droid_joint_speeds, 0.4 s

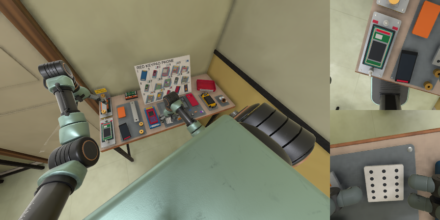R joints 1 12 101 13 -102 -67, 425 -298 23, 0 1 -100, 35 94 1, 48, tips 0 -33 130, 12 32 131, -12 32 131. L joints 52 -18 63 -12 -116 99, 626 88 245, 0 0 -100, 0 -100 0, 126, tips 0 75 145, 12 -74 147, -12 -74 147. Torso joints 823. Base. Head -35 55. Camera 113 -42 735, 46 -32 -82, -57 -82 0

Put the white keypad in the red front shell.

[0.00, -0.02, -0.08, -0.02, 0.08, -0.02, 0.62, 0.000, 0.000, 0.000, 0.000, 0.000, 0.000, 0.000, 0.000, 0.000, 0.00, 0.00, 0.00, 0.00, 0.00, 0.00, 0.00, 0.000, 0.000, 0.000, 0.000, 0.000, 0.000, 0.000, 0.000, 0.000, 0.000, 0.000, 0.000, 0.000, 0.00, 0.00]
